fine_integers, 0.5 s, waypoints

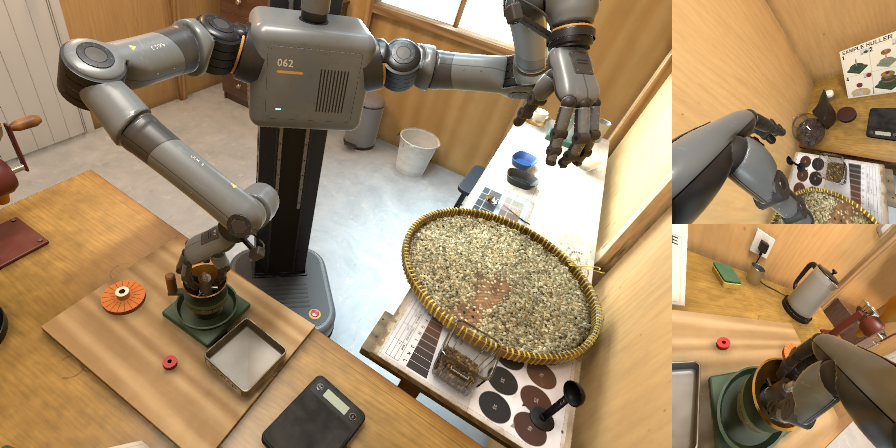R 454 -241 867, 0 1 -100, 0 -100 -1, 31, tips 17 23 124, 26 70 125, 6 70 125, -13 40 66. L 524 306 1281, 0 0 -100, -100 0 0, 96, tips 17 13 122, 29 -106 123, 6 -107 125, -18 -107 121. Base. Camera 1018 -179 1557, -71 25 -66, 19 97 16
45396,-24105,86739,-31322,-78,-20,3068,1700,2319,12366,2564,7037,12509,560,7038,12482,-1312,4038,6633,52375,30575,128106,22201,-22215,1,9600,1692,1270,12194,2906,-10599,12348,560,-10691,12459,-1799,-10702,12099,0,0,0

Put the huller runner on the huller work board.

45375,-24127,86709,-31314,-77,-42,1797,1702,2909,12366,2450,6193,12520,560,6334,12488,-1321,4037,6643,52366,30557,128115,22196,-22220,7,9600,1692,1270,12194,2906,-10599,12348,560,-10691,12459,-1799,-10702,12099,-1,1,-1
